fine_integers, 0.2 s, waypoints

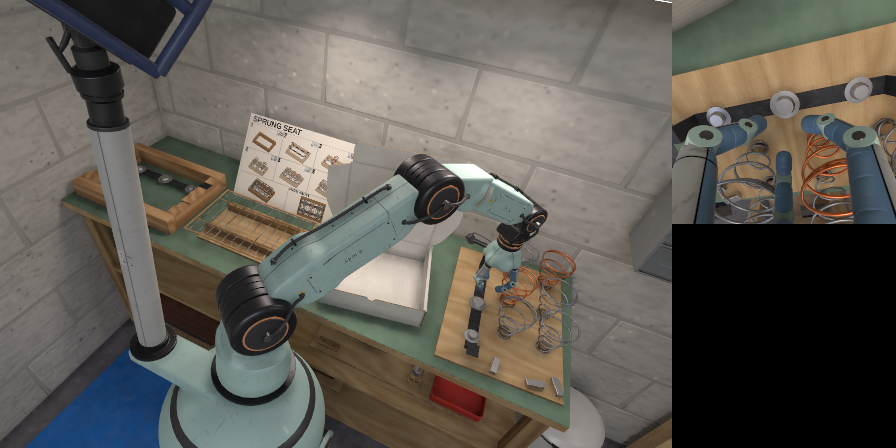R 481 -409 890, -1 0 -100, 77 -64 -1, 41, tips 0 -28 147, 25 14 147, -25 14 147. Base. Camera -361 -265 1715, 69 27 -67, 42 -90 7
48056,-40919,88961,-28391,-13342,157,4118,0,-2837,14696,2487,1431,14692,-2492,1424,14664,0,0,0

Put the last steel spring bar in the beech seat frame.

48120,-40949,85599,-28449,-13395,45,4228,0,-2845,14695,2531,1434,14692,-2511,1501,14686,0,54,0
